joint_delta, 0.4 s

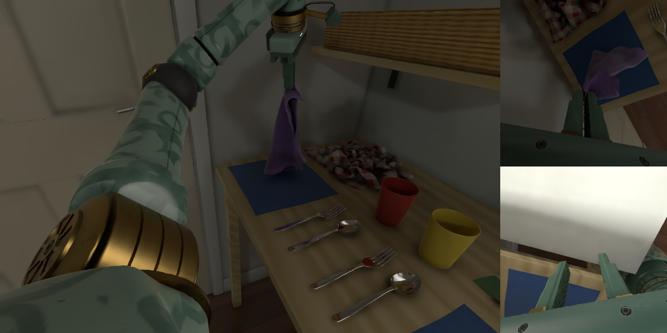R joints 132 53 -100 122 -108 111 92, 450 -216 199, -1 0 -100, -87 -50 1, 39. L joints 147 76 -93 78 139 -151 12, 482 606 354, 23 24 -94, -67 -67 -33, 4. Torso joints 171. Base. Head 69 31. Camera 179 84 484, 31 79 -52, 93 -36 0

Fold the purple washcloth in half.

L560476491495533443545502 B500500500
